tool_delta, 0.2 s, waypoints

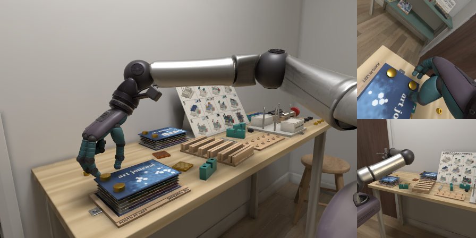R -174 216 495, 0 100 -1, -75 0 -66, 38, tips 15 20 125, 24 73 125, 6 73 125, -10 40 66, -22 39 59. Base. Camera 298, -1 21 98, 100 3 0

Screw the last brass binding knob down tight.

R495499502501499490499t500501500i500500500m500500500r500500500l500500501 B500500500
